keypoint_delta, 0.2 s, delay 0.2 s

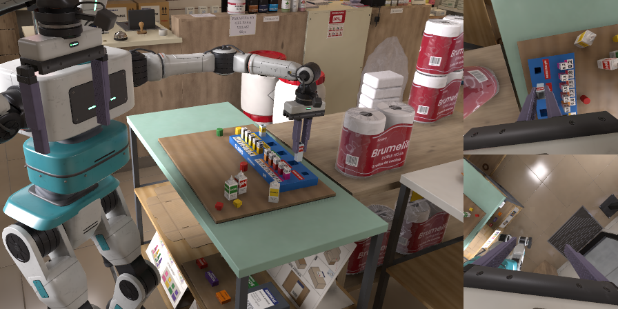R -258 330 720, 0 100 0, -49 0 -87, 128. L 249 675 1383, -1 100 0, -92 -1 -40, 19. Base. Camera 788, 1 45 89, 100 -3 0

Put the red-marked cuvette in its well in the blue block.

R500500500500500500500500500 L519520459509500503495499497 B500500500
